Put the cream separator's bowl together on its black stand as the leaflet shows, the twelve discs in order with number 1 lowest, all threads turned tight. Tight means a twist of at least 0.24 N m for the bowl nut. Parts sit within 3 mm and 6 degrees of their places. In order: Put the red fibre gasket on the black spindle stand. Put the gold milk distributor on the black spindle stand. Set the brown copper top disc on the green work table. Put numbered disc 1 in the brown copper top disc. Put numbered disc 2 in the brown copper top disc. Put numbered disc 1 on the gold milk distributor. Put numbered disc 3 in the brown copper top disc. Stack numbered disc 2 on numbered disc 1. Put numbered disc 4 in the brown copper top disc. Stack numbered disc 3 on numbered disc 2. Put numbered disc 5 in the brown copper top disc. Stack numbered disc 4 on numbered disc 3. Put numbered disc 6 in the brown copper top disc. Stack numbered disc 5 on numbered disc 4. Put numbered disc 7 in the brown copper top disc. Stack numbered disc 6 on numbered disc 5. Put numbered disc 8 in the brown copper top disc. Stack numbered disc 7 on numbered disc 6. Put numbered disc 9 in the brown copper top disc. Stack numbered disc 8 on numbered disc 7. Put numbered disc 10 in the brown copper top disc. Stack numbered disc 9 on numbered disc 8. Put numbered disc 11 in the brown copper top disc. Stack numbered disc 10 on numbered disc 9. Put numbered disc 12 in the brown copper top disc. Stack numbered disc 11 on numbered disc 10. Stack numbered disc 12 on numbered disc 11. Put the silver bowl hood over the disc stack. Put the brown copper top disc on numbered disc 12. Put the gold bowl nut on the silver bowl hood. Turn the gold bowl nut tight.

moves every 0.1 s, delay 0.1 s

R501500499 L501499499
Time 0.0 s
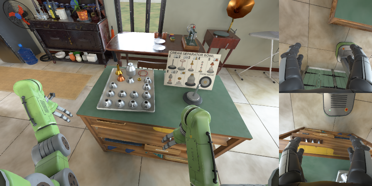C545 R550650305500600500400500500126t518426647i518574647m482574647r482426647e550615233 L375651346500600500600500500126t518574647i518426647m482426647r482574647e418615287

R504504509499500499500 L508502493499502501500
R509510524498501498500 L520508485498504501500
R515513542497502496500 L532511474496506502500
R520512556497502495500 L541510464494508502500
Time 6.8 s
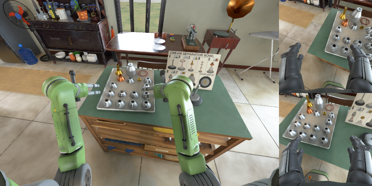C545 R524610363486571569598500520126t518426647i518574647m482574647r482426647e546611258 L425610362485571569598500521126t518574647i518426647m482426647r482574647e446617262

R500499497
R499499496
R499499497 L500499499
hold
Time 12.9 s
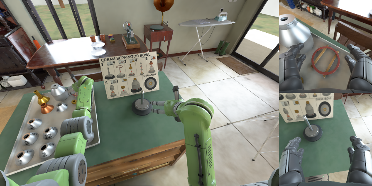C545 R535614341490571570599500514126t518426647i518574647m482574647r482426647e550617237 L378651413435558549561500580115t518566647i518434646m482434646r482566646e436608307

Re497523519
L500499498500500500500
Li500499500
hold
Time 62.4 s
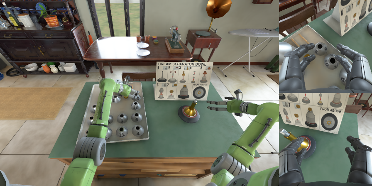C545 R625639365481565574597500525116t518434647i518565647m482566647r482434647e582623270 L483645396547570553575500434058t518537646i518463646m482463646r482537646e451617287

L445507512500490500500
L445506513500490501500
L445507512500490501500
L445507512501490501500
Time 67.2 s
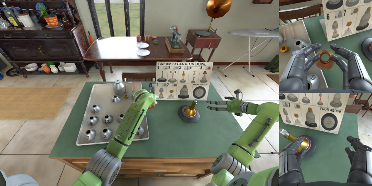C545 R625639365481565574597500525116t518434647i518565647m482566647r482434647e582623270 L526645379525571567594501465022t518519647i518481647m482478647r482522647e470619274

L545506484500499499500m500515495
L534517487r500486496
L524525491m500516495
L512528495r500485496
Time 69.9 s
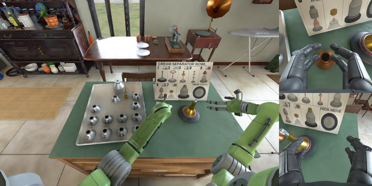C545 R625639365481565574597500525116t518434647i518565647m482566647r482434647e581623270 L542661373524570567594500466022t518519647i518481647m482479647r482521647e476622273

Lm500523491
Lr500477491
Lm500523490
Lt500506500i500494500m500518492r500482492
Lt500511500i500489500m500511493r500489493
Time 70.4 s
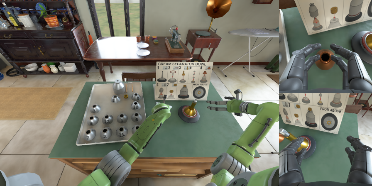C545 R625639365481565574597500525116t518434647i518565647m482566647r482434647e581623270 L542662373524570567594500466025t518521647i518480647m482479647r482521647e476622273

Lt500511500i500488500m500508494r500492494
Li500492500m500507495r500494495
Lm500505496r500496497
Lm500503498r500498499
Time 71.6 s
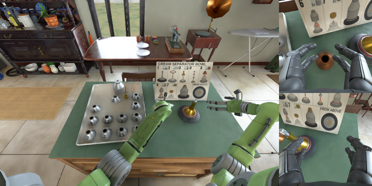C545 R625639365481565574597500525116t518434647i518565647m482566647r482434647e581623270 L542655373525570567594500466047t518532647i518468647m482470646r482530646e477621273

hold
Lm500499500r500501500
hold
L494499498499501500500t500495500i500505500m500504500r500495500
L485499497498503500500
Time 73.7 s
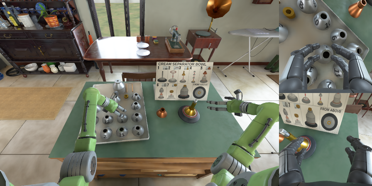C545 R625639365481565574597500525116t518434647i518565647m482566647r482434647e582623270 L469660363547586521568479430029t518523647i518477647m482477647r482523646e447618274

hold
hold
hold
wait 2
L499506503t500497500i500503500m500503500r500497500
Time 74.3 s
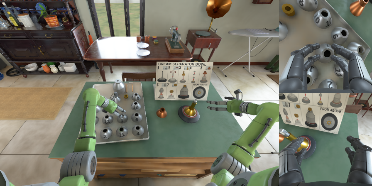C545 R625639365481565574597500525116t518434647i518565647m482566647r482434647e582623270 L469660363547586520568479430029t518523647i518477647m482477647r482523646e447618274

L499512508t500495500i500505500m500505500r500495500
L498516511t500495500m500505500
L497515512t500495500i500505500m500505500r500495500
L497510507t500495500i500505500m500505500r500495500
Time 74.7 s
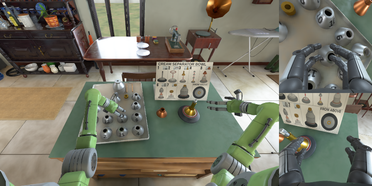C545 R625639365481565574597500525116t518434647i518565647m482566647r482434647e582623270 L468666367548586519568478430018t518517647i518482647m482482647r482518647e446619278

L498503502t500495500i500505500m500505500r500495500
Lt500495500i500505500m500506500r500495500
Lt500495500i500505500m500506500r500495500
Lt500495500i500505500m500501500r500497500
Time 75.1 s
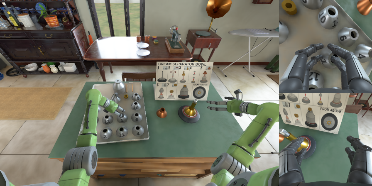C545 R625639365481565574597500525116t518434647i518565647m482566647r482434647e582623270 L468667368547586520568479430006t518510647i518488647m482487647r482514647e446619279

Lt500495500i500505500m500500499r500500499
Lt500495500i500505500m500499499r500500499
Lt500499500i500501500m500503499r500497499
Lt500496498i500507497m500510497r500490497
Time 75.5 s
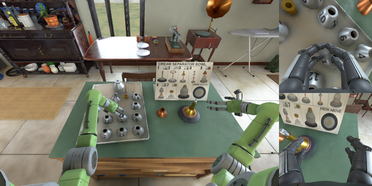C545 R625639365481565574597500525116t518434647i518565647m482566647r482434647e582623270 L468667368547586520568479430000t518506647i518492647m482487647r482514647e446619279

Lt500490495i500515492m500518493r500482493
Lt500485491i500523487m500524488r500476488
L499498499t500491495i500514493m500512494r500488494
L500491499t500499499i500503498m500501499r500498499
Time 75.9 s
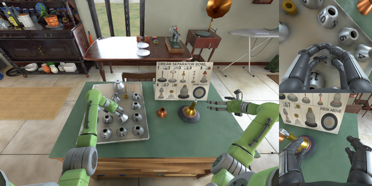C545 R625639365481565574597500525116t518434647i518565647m482566647r482434647e582623270 L468667368547586520568479430000t518504646i518494646m482493645r482508645e446619279

L503481500t500500499i500502499r500499500
L513471501t500500499i500501499m500501500
L525466502500500501500i500502499
L538474504500499504500
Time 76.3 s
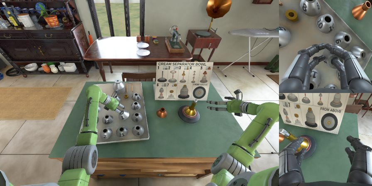C545 R625639365481565574597500525116t518434647i518565647m482566647r482434647e582623270 L473657368547586520568479430000t518507646i518493646m482492645r482509646e448615280

Re500499501 L548485506500498507500e521495510
L553494506500498508500
L554495506500498507500
L554497506500499506500i500503499
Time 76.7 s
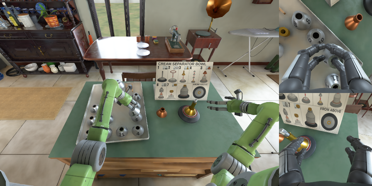C545 R625639365481565574597500525116t518434647i518565647m482566647r482434647e582622270 L494653371537591521572486432000t518507646i518493646m482492645r482509646e457612284

L553496506500499506500t500498499
L553497505500498506500t500497500
L553496506500498506500i500503499
L553497506500498506500
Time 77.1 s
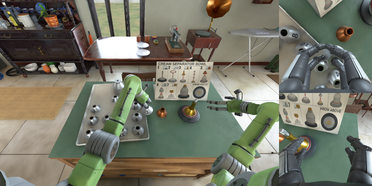C545 R625639365481565574597500525116t518434647i518565647m482566647r482434647e582622270 L516652374528594521574492433000t518506646i518493646m482492645r482509646e470607290

L552496506501499506500
L547497505501499506500t500498499
L540498504501499505500
L528504502500499503500
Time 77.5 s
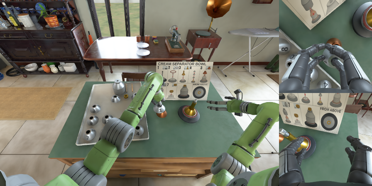C545 R625639365481565574597500525116t518434647i518565647m482566647r482434647e581622270 L535651376519596521576499435000t518506646i518493646m482492645r482509646e483598297

L516510501500499501500
L506515500
L500515500
L498510499
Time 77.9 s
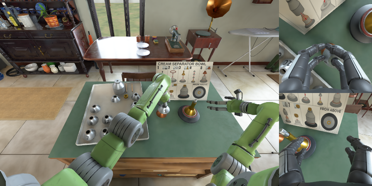C545 R625639365481565574597500525116t518434647i518565647m482566647r482434647e581622270 L540657377518596521576500435000t518506646i518493646m482492645r482509646e487597299

hold
hold
hold
L499500498t500500499i500502499m500500499r500499499
L499501498t500507500i500495500m500494500r500505500
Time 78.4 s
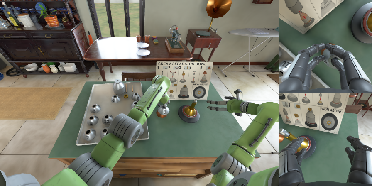C545 R625639365481565574597500525116t518434647i518565647m482566647r482434647e581622270 L540658377518596521576500435000t518506646i518493646m482492645r482509646e486598299

L498502499t500514501i500487501m500487502r500512501
L498501499t500515501i500485501m500486502r500513501
Lm500490501r500512501
Li500494500
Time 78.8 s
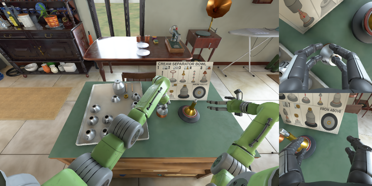C545 R625639365481565574597500525116t518434647i518565647m482566647r482434647e581622270 L540659377518596521576500435023t518521647i518481647m482480647r482520647e487599299

Lr500502500
L500498498
L501491494
L503483490r500499500e502499494
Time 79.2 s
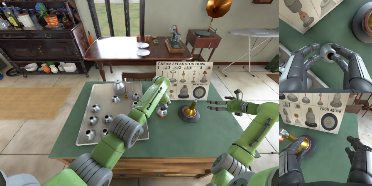C545 R625639365481565574597500525116t518434647i518565647m482566647r482434647e581622270 L541657376518596521576500435029t518523647i518477647m482477647r482524647e487598298

L503478490e502497495
L502479492
L501485496
hold
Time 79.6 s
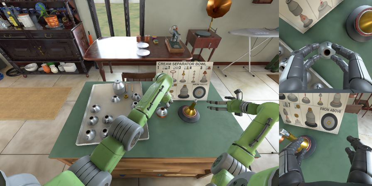C545 R625639365481565574597500525116t518434647i518565647m482566647r482434647e581622270 L542650374518596522576500435030t518523647i518477647m482477647r482523647e487597297

hold
hold
R495489499t500504500i500498500m500498500r500502500 L496490497
R489480499i500497500m500496500r500504500 L490483494
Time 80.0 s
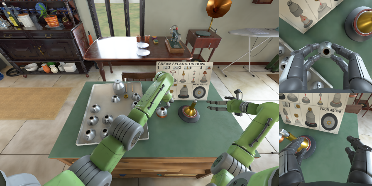C545 R624638365481565574597500525114t518435647i518565647m482566647r482434647e581622270 L541649373518596521576500435030t518523647i518477647m482477647r482523647e487597296

R472476501499502500500t500502500i500499500m500499500r500501500 L474487489500499499500
R455479503499503500500t500502501i500497501m500498501r500502501 L458497483499498498500
R444481504498504499500t500500499i500499500m500499500r500501500e473507495 L448503480498497497500
R441483505498504499500t500501500i500497500m500497500r500503500e473507495 L446505479498498496500
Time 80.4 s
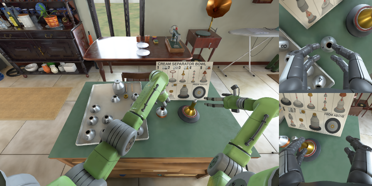C545 R612631366484566573598500522109t518438647i518562647m482564647r482437647e572623269 L530646369520596521577498437030t518523647i518477647m482477647r482523647e476602289

R442485505499504500500m500497500r500503500e475505496 L447507480498498497500
R443485505499504501500i500501499m500500499r500500499e476503496 L448508480497498497500
R444486505498504500500 L448508479497497497500e472515475
R444485505499503500500 L448508479498497498500e474514475
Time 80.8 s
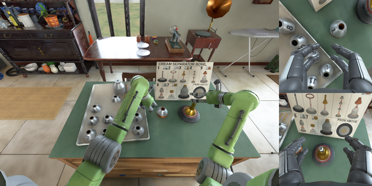C545 R589625369489568573599500515107t518438647i518561647m482561647r482439647e563625267 L510649361524595520579492439030t518523647i518477647m482477647r482523647e464609278

R442485505499503500500r500499500 L447508479498498498500e476512476
R441484505499504500500 L447507479498498497500e478510477
R441487505498504500500 L446507479497498497500e480512478
R442491504498504500500 L446508479497497497500e482511479
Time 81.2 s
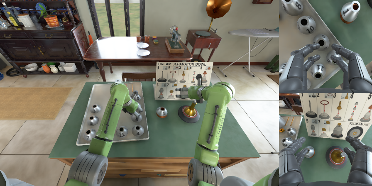C545 R566619371494569572600500509108t518438647i518562646m482562646r482438647e554624268 L489652353528594519581488442030t518523647i518477647m482477647r482523647e455615268

R445504505499504500500e489497504 L447508480498497497500e485510481
R451519504499503500500e489499499 L448507480498498497500e487511483
R464538502499502500500e491502495 L448508479498498497500e489509485
R479550500e496505490 L448508479498498497500e490505487
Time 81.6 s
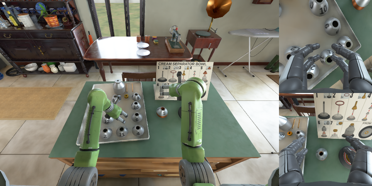C545 R545622374498571570600499504108t518438647i518562646m482562646r482438647e548623266 L467654345532593518582482445030t518523647i518477647m482477647r482523647e450618259

R492557499 L450507479498497497500
R499559498 L454508481498497498500
R501558498 L467512486498498499500
R502555499 L481515492
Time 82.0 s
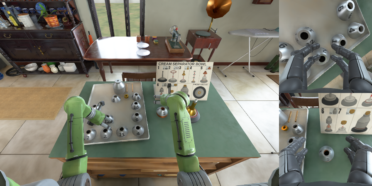C545 R541646374498571570600499503108t518438647i518562646m482562646r482438647e548630258 L448657338535592517583478449030t518523647i518477647m482477647r482523647e447619255

R501544499 L492511497
R501531499
R501515499
Re501513500
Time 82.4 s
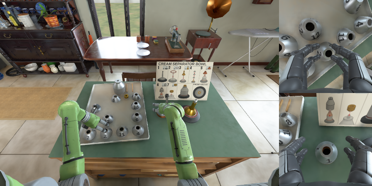C545 R541662374498571570600500503108t518438647i518562646m482562646r482438647e548634254 L445661337535592516583477450030t518523647i518477647m482477647r482523647e446620255

Re500511501
hold
R500500499
hold
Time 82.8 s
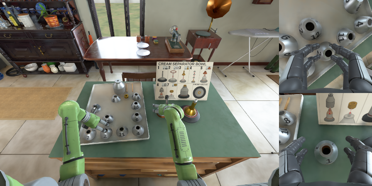C545 R541663374498571571600500503108t518438647i518562646m482562646r482438647e548636255 L445661337535592516583477450030t518523647i518477647m482477647r482523647e446620255

hold
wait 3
R502500500 L501500499
hold
hold
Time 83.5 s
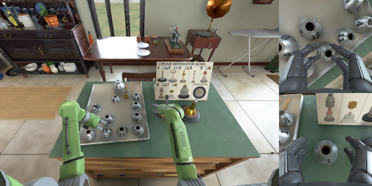C545 R542663374498571571600500503108t518438647i518562646m482562646r482438647e549636255 L445661337535592516583477450030t518523647i518477647m482477647r482523647e446620255

hold
L501505501t500494500i500505500m500505500r500495500
L501511504
L499515507t500494500i500505500m500505500r500495500
L496515508t500494500i500505500m500505500r500495500
